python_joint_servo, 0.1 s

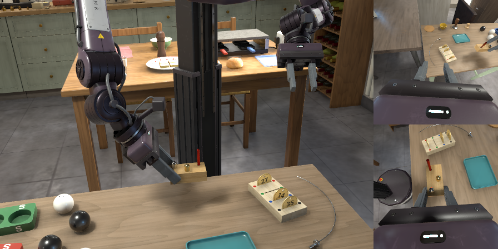R joints 4 91 -58 77 -12 42 41, 349 -532 891, 37 48 -79, 79 -61 0, 40. L joints 25 19 -68 109 -6 -50 40, 433 -160 1010, 55 -59 -59, -73 -68 0, 40. Torso joints 856. Camera 880 -962 1331, -67 60 -43, 68 73 -4
right.servo_j([0.068, 1.591, -1.013, 1.348, -0.217, 0.741, 0.719])
right.gripper.move(0.040)
left.servo_j([0.438, 0.332, -1.194, 1.894, -0.105, -0.877, 0.697])
left.gripper.move(0.040)
torso.move(0.856)

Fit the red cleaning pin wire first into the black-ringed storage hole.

right.servo_j([0.089, 1.470, -1.015, 1.132, -0.309, 0.830, 0.582])
right.gripper.move(0.030)
left.servo_j([0.438, 0.333, -1.193, 1.894, -0.105, -0.876, 0.697])
